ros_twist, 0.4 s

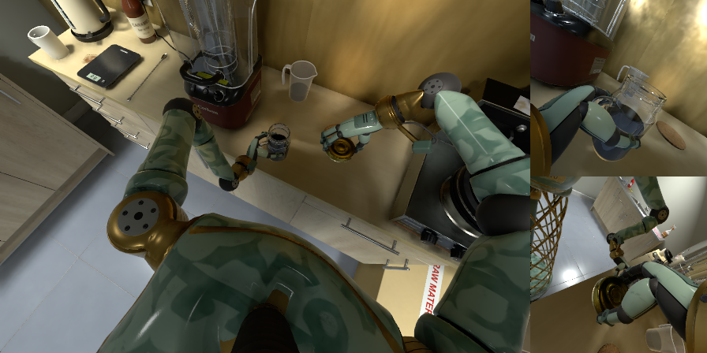R 423 -15 185, 0 0 -100, -35 94 0, 62, tips 14 3 105, 18 77 106, 3 77 105. L 431 159 57, 67 -69 -27, -71 -70 0, 65, tips 13 -2 105, 17 -79 106, 3 -79 105. Camera 109 28 609, 34 19 -92, 47 -88 0

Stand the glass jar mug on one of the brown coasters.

right_twist: {linear: {x: -0.001, y: -0.001, z: -0.001}, angular: {x: 0.00, y: 0.00, z: 0.00}}
right_gripper: {position: 0.047}
right_thumb: {thumb_x: 0.000, thumb_y: 0.000, thumb_z: 0.000}
right_index: {index_x: 0.000, index_y: 0.000, index_z: 0.000}
right_middle: {middle_x: 0.000, middle_y: 0.000, middle_z: 0.000}
left_twist: {linear: {x: 0.000, y: -0.004, z: 0.008}, angular: {x: 0.00, y: 0.00, z: 0.00}}
left_gripper: {position: 0.050}
left_thumb: {thumb_x: 0.000, thumb_y: 0.000, thumb_z: 0.000}
left_index: {index_x: 0.000, index_y: 0.000, index_z: 0.000}
left_middle: {middle_x: 0.000, middle_y: 0.000, middle_z: 0.000}
